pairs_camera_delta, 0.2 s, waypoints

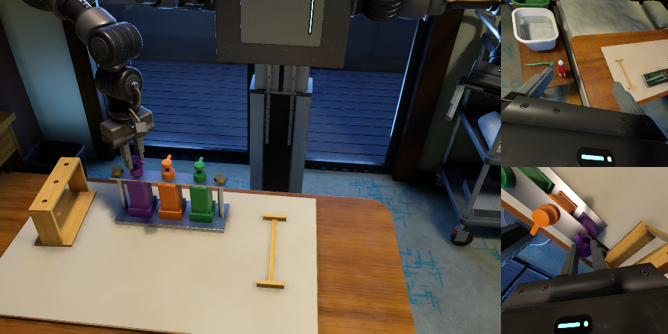R -277 -15 1058, -1 79 61, -67 45 -59, 22. L 464 -88 892, -43 90 -12, -85 -35 40, 110. Base. Camera 820, 1 -79 -61

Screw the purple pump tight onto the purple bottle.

R: position x=+0 y=+0 z=+0 rotation rx=-0.2 ry=+23.3 rz=+18.0 grip=-8 | L: position x=+0 y=+0 z=+0
